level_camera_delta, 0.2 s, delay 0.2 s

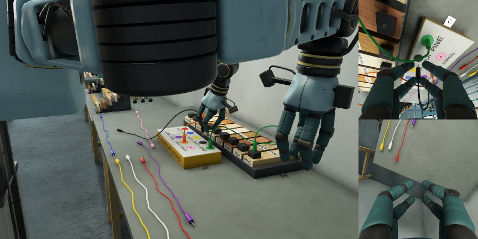R 196 191 460, -6 100 6, 71 0 71, 14, tips 19 -15 131, 19 15 131, -19 15 131, -19 -15 131. L 92 304 1011, -24 93 29, -77 0 -64, 14, tips 19 15 131, 19 -15 131, -19 -9 130, -19 9 130. Base. Camera 419, 0 27 96, 100 2 0

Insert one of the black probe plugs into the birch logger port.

R500500500500500500501t500500501i500500500m500500500r500500500 L499512499500500500499t500500500i500499500m500511495r500489495
